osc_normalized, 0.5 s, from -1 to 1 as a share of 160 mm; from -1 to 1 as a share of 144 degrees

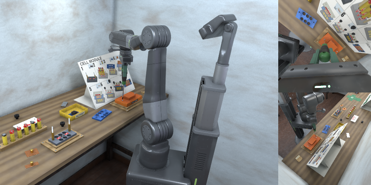R 314 -370 1041, 1 -1 -100, 41 -91 1, 31. Base. Camera 15 1059 1587, 12 -90 -41, -98 -17 8

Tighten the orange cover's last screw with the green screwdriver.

[-0.056, -0.101, 0.098, -0.001, 0.003, 0.255, 0.61, 0.000, 0.000, 0.000]
